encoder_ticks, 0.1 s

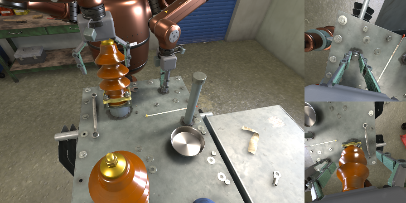R joints 114 51 -89 70 -63 98 -138, 577 -119 226, 0 0 -100, 0 -100 0, 138. L joints 111 57 -100 116 110 -70 161, 524 130 36, 0 0 -100, 100 -3 0, 28. Torso joints 531. Camera 1102 -116 594, -65 21 -73, 30 95 1
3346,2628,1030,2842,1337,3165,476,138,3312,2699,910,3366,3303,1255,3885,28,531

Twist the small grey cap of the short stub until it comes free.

3347,2629,1030,2845,1337,3164,478,138,3323,2700,905,3368,3311,1256,3940,0,532
